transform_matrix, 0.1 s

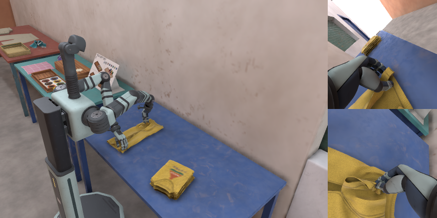R 564 16 44, -24 -34 -91, 32 86 -40, 0, tips 13 36 104, 19 43 106, 3 40 106, -11 39 102. L 264 -98 26, -11 -22 -97, -7 97 -21, 34, tips 13 -16 105, 18 -63 105, 4 -63 105, -11 -63 102. Base. Camera -481 -1304 1151, 59 63 -51, 74 -68 2
right matrix: -0.916 0.318 -0.243 0.564 0.387 0.859 -0.335 0.016 0.102 -0.401 -0.910 0.044; gripper: 0.000; thumb: 0.013 0.036 0.104; index: 0.019 0.043 0.106; middle: 0.003 0.040 0.106; ring: -0.011 0.039 0.102
left matrix: -0.992 -0.073 -0.107 0.264 -0.048 0.974 -0.220 -0.098 0.120 -0.213 -0.970 0.026; gripper: 0.034; thumb: 0.013 -0.016 0.105; index: 0.018 -0.063 0.105; middle: 0.004 -0.063 0.105; ring: -0.011 -0.063 0.102
base: 0.000 0.000 0.000

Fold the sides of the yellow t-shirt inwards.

right thumb: 0.020 0.074 0.078; index: 0.014 0.016 0.089; middle: 0.005 0.027 0.098
left matrix: -0.991 -0.076 -0.114 0.264 -0.056 0.984 -0.168 -0.094 0.125 -0.160 -0.979 0.026; index: 0.018 -0.062 0.105; middle: 0.003 -0.063 0.105
